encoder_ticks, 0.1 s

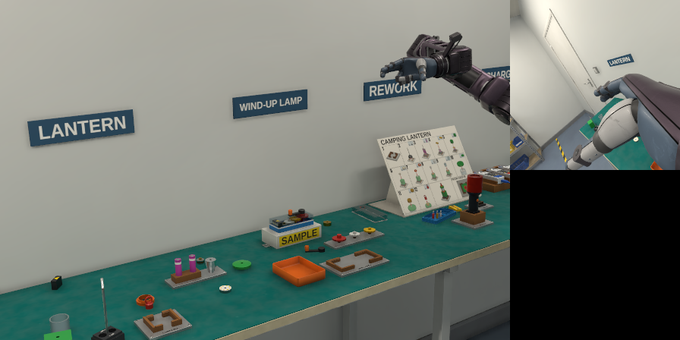R joints 132 50 -99 140 -137 76 -13, 463 -57 573, 65 71 -27, 75 -65 13, 81, tips 13 -11 103, 20 89 104, 5 90 105, -8 34 56, -18 33 50. Torso joints 748. Base. Camera 1146 1350 737, -20 -95 -25, -98 22 -3
3554,2614,923,3645,486,2916,1906,81,13,-11,103,20,89,104,5,90,105,-8,34,56,-18,33,50,748,0,0,2048

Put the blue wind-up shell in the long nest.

3561,2619,891,3620,501,2891,1922,77,13,-6,104,20,81,105,5,85,105,-8,34,56,-18,33,50,747,0,0,2048
